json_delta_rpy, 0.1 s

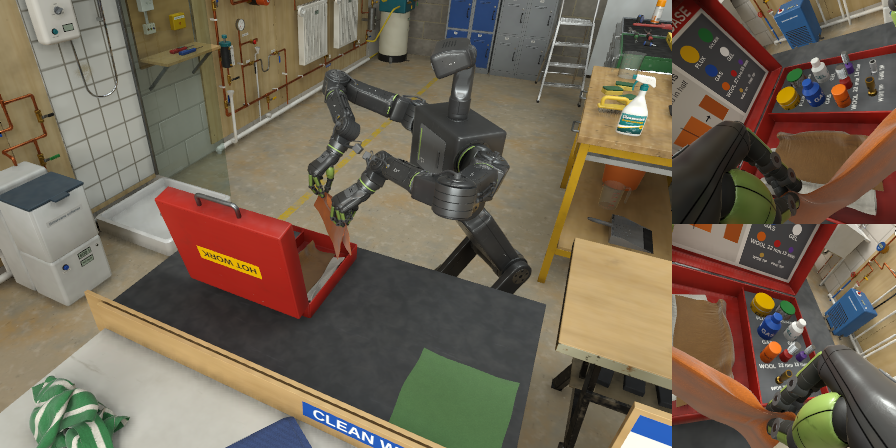R 432 -90 196, -1 5 -100, 99 16 0, 0, tips 14 35 125, 23 50 126, 6 51 125, -10 43 56, -22 42 51. L 424 97 198, 0 -8 -100, -100 8 -1, 0, tips 14 -37 123, 23 -49 125, 6 -51 123, -10 -43 56, -22 -42 51. Base. Camera 829 1225 996, -27 -79 -56, -95 31 1

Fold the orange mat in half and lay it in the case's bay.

{}
